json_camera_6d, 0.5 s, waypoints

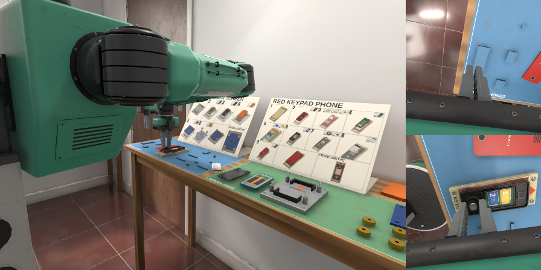R -164 42 1017, -3 98 21, 72 -12 69, 19. L -299 -46 1224, -2 98 20, 73 15 -67, 3. Base. Camera 305, 3 -98 -21
{"right": {"position": [-0.164, 0.042, 1.017], "rotation": [-0.698, -0.170, 0.696, 0.716, -0.124, 0.687], "gripper": 0.019}, "left": {"position": [-0.299, -0.046, 1.224], "rotation": [0.688, -0.130, 0.714, 0.725, 0.155, -0.671], "gripper": 0.003}, "base": [0.000, 0.000, 0.000]}

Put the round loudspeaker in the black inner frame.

{"right": {"position": [-0.163, 0.045, 1.015], "rotation": [-0.697, -0.170, 0.696, 0.716, -0.124, 0.687], "gripper": 0.016}, "left": {"position": [-0.299, -0.046, 1.224], "rotation": [0.688, -0.130, 0.714, 0.725, 0.155, -0.671], "gripper": 0.007}, "base": [0.000, 0.000, 0.000]}
